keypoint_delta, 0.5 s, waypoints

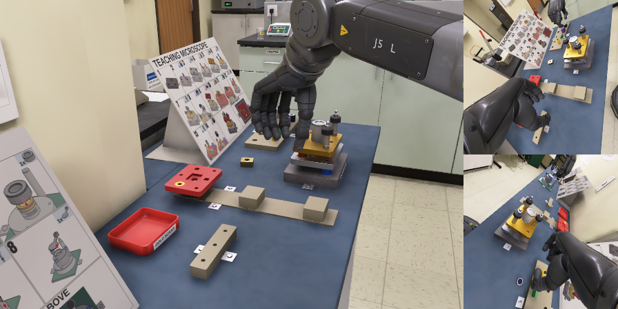R 183 306 1057, 0 100 0, -45 0 -89, 27, tips 16 19 108, 16 77 110, 6 44 74, -10 40 66, -21 39 59. L 89 237 620, 0 100 0, 38 0 -92, 36, tips 15 -21 124, 21 -72 125, 4 -72 125, -12 -73 122, -27 -75 109. Base. Camera 439, -1 40 92, 100 2 0

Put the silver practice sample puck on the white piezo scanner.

R497598539493500496503500506t501504498i502493496m500500498r500501498l500501498 L500500500498500504502500496t500500500i500500500m500501500r500500500l500500500 B500500500
